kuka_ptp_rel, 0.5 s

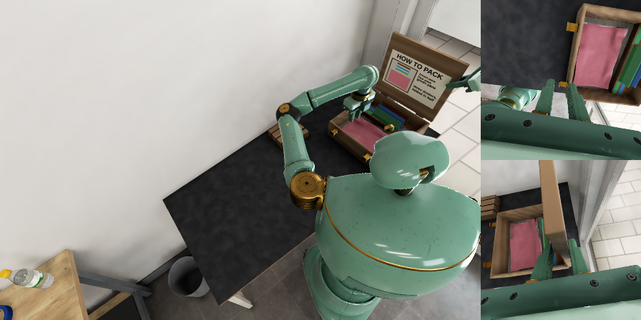R joints 100 43 -81 67 -91 72 -53, 676 -230 337, 44 55 -71, 80 -60 3, 25. L joints 99 27 -74 94 144 -136 -16, 485 114 303, -1 0 -100, 71 -70 0, 22. Torso joints 332. Base. Camera -309 197 1203, 47 30 -83, 28 -94 -19

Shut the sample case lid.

R: PTP_REL {A1 -0.49, A2 4.68, A3 -0.78, A4 17.30, A5 -4.84, A6 -5.18, A7 -3.89}
R: GRIP(32.5)
